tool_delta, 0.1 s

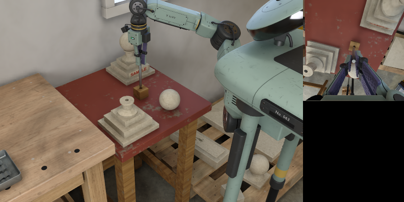R -52 700 1232, 0 100 0, 57 0 82, 9. Base. Camera 889, 0 60 80, 100 0 0

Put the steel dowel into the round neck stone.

R488471464500500497491 B500500500
